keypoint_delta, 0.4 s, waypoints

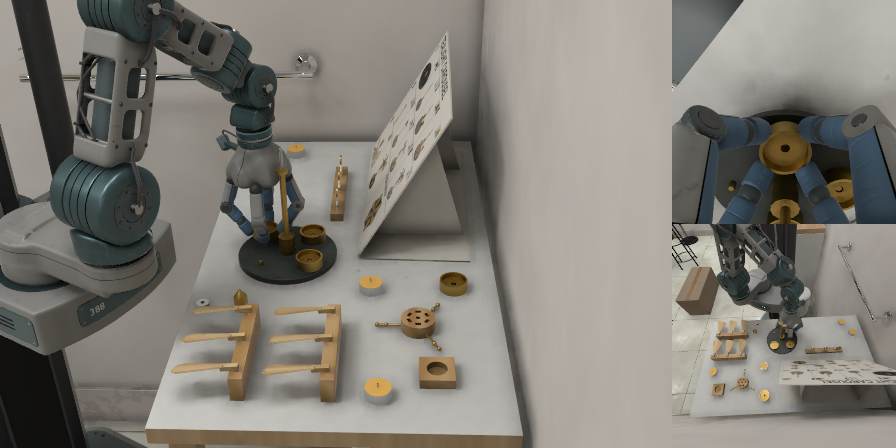R -148 765 1270, 4 100 -4, 100 -4 -5, 38, tips 0 -28 156, 30 0 157, 0 28 157, -27 0 157. Base. Camera 803, -2 52 86, 100 3 0

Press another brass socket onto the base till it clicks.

R500511500515500499485501501t500526486i457500472m503460474r540500474 B500500500
